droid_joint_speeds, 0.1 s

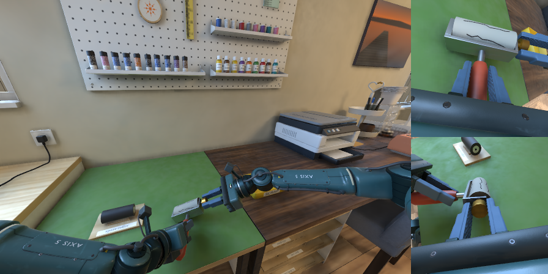R joints 93 66 -111 111 -40 24 107, 470 -143 846, 31 81 -49, 95 -29 12, 25. L joints 92 22 -118 122 9 -53 -46, 432 -60 805, 62 -58 -53, -32 -80 50, 27. Torso joints 266. Base. Camera 118 -28 1233, 89 -28 -36, -30 -95 0

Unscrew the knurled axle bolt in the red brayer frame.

[-0.45, 0.04, 0.55, -0.05, -0.35, 0.17, -1.89, 1.00, 0.00, 0.00, 0.00, 0.00, 0.00, 0.00, 0.00, 1.00, 0.000, 0.000, 0.000, 0.00]
